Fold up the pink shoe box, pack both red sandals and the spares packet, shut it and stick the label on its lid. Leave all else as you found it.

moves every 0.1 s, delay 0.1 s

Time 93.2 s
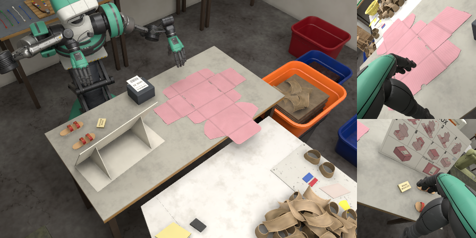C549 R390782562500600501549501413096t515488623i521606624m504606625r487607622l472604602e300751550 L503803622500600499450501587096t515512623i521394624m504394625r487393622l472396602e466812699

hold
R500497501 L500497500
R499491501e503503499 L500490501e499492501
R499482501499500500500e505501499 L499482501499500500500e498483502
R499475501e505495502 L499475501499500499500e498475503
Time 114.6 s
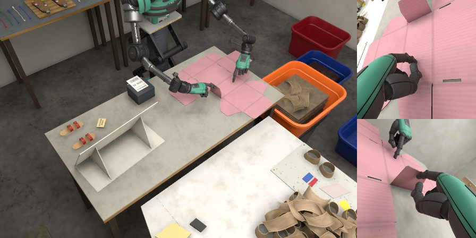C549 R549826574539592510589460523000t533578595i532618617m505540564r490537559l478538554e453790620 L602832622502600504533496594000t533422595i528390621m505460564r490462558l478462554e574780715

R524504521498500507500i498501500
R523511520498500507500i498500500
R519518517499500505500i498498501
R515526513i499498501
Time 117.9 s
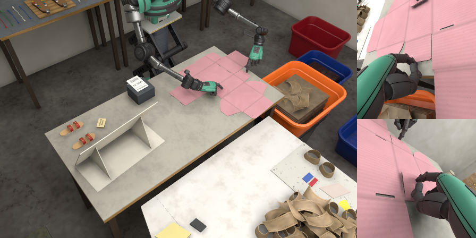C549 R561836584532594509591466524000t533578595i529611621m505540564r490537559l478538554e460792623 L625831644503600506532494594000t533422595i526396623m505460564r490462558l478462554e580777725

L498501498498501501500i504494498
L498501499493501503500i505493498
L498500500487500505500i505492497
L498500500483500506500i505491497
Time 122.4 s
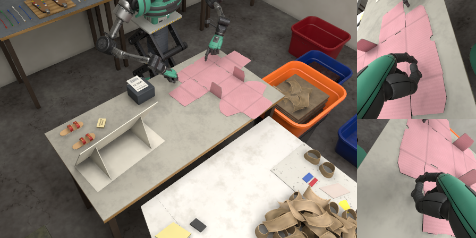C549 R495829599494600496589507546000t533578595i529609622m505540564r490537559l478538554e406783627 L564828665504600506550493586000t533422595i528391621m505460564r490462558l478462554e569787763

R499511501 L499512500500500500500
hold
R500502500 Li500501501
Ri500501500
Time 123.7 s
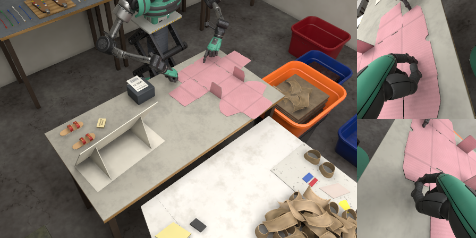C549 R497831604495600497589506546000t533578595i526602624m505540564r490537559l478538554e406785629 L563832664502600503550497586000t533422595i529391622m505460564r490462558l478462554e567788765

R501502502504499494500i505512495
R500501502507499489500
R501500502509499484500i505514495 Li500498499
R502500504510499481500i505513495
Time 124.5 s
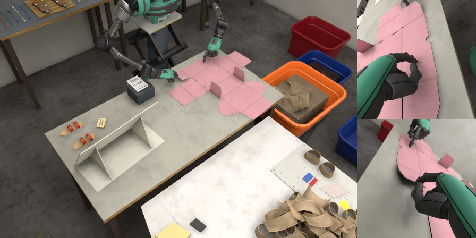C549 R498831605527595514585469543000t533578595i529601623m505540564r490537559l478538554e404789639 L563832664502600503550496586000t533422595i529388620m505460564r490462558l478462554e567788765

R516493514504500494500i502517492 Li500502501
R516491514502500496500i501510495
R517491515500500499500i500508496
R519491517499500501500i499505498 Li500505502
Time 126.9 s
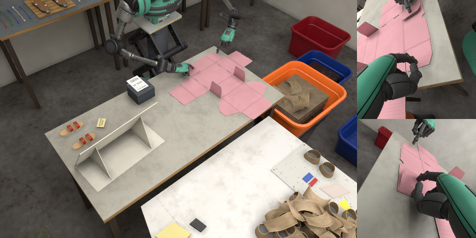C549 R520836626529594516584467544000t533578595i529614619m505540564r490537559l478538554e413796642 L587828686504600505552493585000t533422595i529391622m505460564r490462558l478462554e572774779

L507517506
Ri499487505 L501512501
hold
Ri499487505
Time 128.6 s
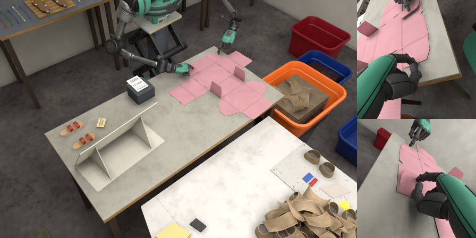C549 R521836626531594517583465543000t533578595i529611621m505540564r490537559l478538554e414797643 L587832685498600497554504584000t533422595i527397623m505460564r490462558l478462554e570776781

Ri498480505 L497499497482500511500i503489496
L495499495483500511500i503487496
Ri498480505 L492499492485500510500
L489497489488500508500i503485495
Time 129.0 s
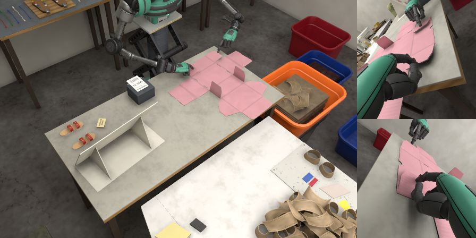C549 R521836626531594516583465543000t533578595i529609622m505540564r490537559l478538554e414797643 L586831684484595473551531580000t533422595i528399624m505460564r490462558l478462554e564780782

L486495486491500506500i502484495
Ri498483504 L483494484494500504500i502483494
Ri498483504 L485491485497500502500i499501500
L484490485i498507502
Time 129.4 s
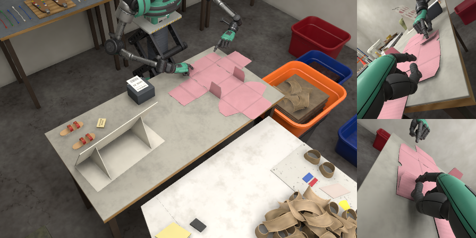C549 R520836626531593517583464543000t533578595i528609622m505540564r490537559l478538554e413797643 L579828678478591465549542577000t533422595i530382619m505460564r490462558l478462554e560784781

Ri499483504 L482491483501500499500i498508503
L479495480504500498500
Ri499484504 L478499478506500497500
L478506479506500497500
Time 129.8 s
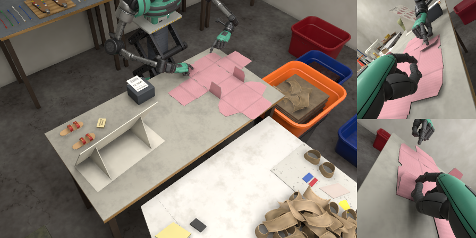C549 R520836626531593517583464543000t533578595i528609622m505540564r490537559l478538554e413797643 L571826670481593469550536579000t533422595i529390621m505460564r490462558l478462554e562785778

L479513481505500497500
Ri499485504 L483522484503500498500
L489525488
L494518494
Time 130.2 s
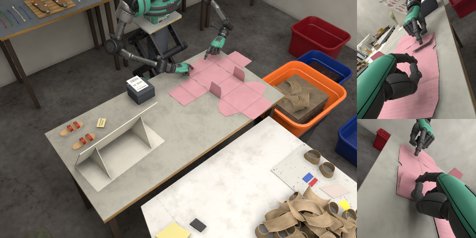C549 R520836626531593517583464543000t533578595i528609622m505540564r490537559l478538554e413797643 L563834664483595474551531580000t533422595i529390622m505460564r490462558l478462554e561789773

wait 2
Ri499485504
Ri499486504
hold
L502501499
hold
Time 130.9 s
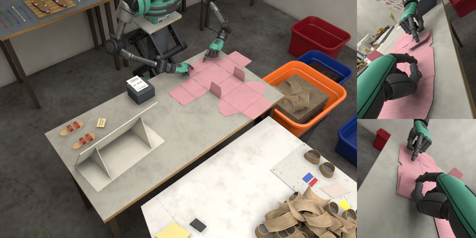C549 R520836626531593517583464543000t533578595i529609622m505540564r490537559l478538554e413797643 L563836664483595474551531580000t533422595i529390622m505460564r490462558l478462554e560789773

L502500499
Ri500486504
hold
L501501500
L508495506501500499500
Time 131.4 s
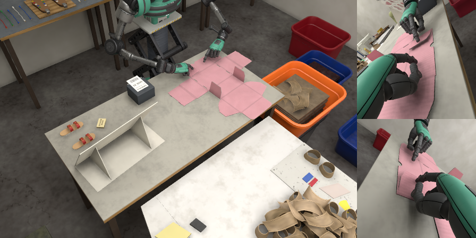C549 R520836626531593517583465543000t533578595i529609621m505540564r490537559l478538554e413797643 L563836663483595474551531580000t533422595i529390622m505460564r490462558l478462554e561790772

R500509502 L520484518503499498500
Ri499486504 L530476527504499498500
L533475531505500498500
Ri499487504 L535480531507500497500
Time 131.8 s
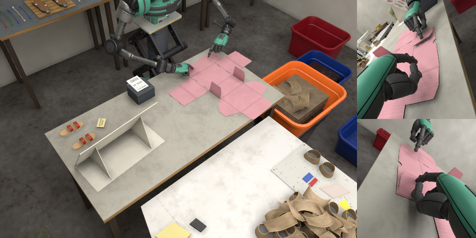C549 R520836626531594517583465543000t533578595i529609622m505540564r490537559l478538554e413797643 L572829671486596477551527582000t533422595i529390622m505460564r490462558l478462554e564784777

L536488532509500495500
L534501529512500493500
L528515524515500491500
Ri500488504 L518521514515500491500
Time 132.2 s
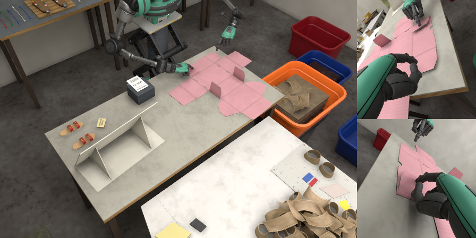C549 R520836626531594517583465543000t533578595i529609622m505540564r490537559l478538554e413796643 L587827686496600494552507585000t533422595i529390622m505460564r490462558l478462554e570773783

R500509501 L506517504512500493500
L498510496508500495500
Ri500489503 L493505492
Ri499489503 L492503491
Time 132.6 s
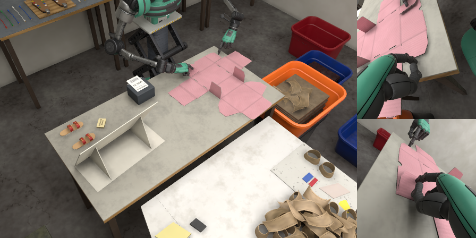C549 R520836626531594517583465543000t533578595i529609622m505540564r490537559l478538554e413796643 L588832686504600506552493585000t533422595i528390622m505460564r490462558l478462554e572774779

R500509502 L493502493
L494502495
hold
L497502497i502495498
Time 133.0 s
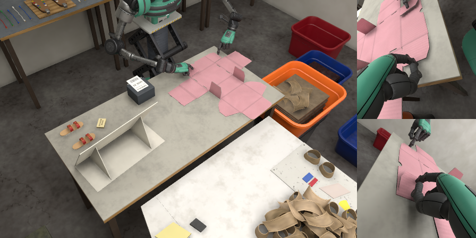C549 R520836626531594516583465543000t533578595i528609622m505540564r490537559l478538554e413796643 L586831684504600505552494585000t533422595i527397624m505460564r490462558l478462554e572775779

Ri500490503 L498502498500501501500i502493498
L498502499496501503500i502492497
Ri500490503 L498502500491500506500
L498501500486500509500i503489496
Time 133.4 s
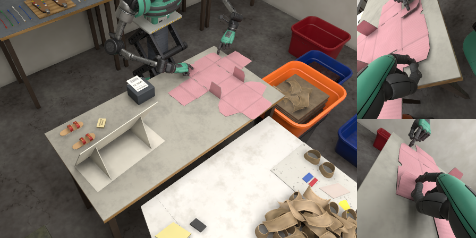C549 R520836626531594517583465543000t533578595i529609622m505540564r490537559l478538554e413796643 L586832684501600501553498585000t533422595i527399624m505460564r490462558l478462554e572775779

L498500500483500511500i504487496
Ri500491503 L496500497482500511500i504485495
L494500494483500510500i504484494
L490499491486500509500i504484494
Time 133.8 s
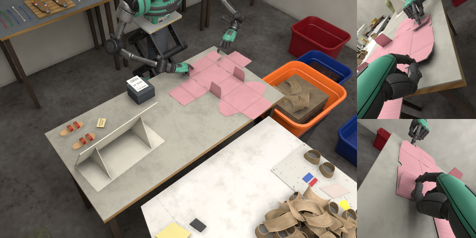C549 R521836626531594516583465543000t533578595i529609622m505540564r490537559l478538554e413796643 L585831683486596476550528582000t533422595i527400624m505460564r490462558l478462554e565779783

L487497489489500507500i504482493
Ri500492502 L484495486493501505500i505479492
L486492485496500503500i503487493
L485491485498500501500i501492496
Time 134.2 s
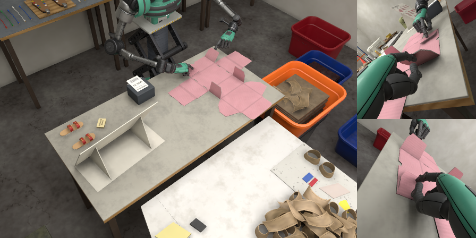C549 R520836625531594517583465543000t533578595i529611621m505540564r490537559l478538554e413796643 L579829678478591465548541578000t533422595i532383618m505460564r490462558l478462554e561783781

L483490484500500500500
L481492482502500498500i499499500
Ri499490504 L478496479504500497500
Ri499489504 L477503478506500497500i499501501
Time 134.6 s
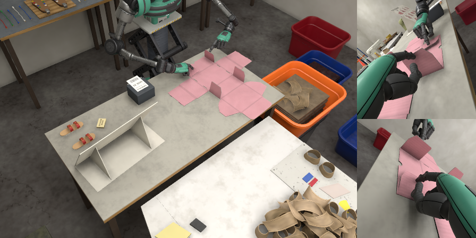C549 R520836626531594516583465543000t533578595i529610621m505540564r490537559l478538554e413796643 L572826672480592467549539578000t533422595i531379616m505460564r490462558l478462554e561784780

L478510479506500497500i499501501
L482518482504500497500i499502501
L486525487502500498500i499503501
L492523492
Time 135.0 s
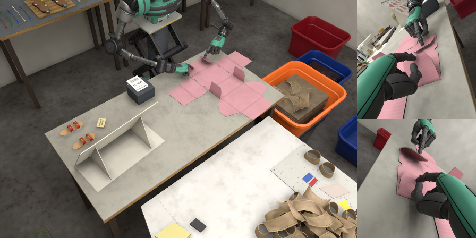C549 R520836626531594516583465543000t533578595i529610621m505540564r490537559l478538554e413796643 L563831664484595473550531581000t533422595i530381618m505460564r490462558l478462554e563787775

L497513496i499505503
L500504499i499507503
Li499508503
Li500505502
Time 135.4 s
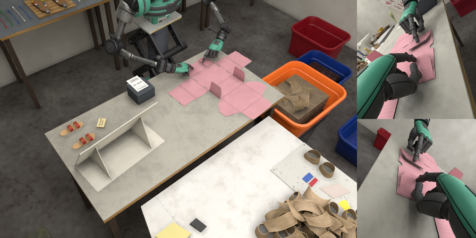C549 R520836626531594516583465543000t533578595i529610621m505540564r490537559l478538554e413796643 L562836662484595473550531581000t533422595i529386620m505460564r490462558l478462554e561789772

R499503501i500489503 L503496501i500505502
R495487499498501504500e495497499 L507484506i500505502
R488472493497502505500 L514473512501500500500i499505502
R479466483496502506500i500494502 L522471521504500498500
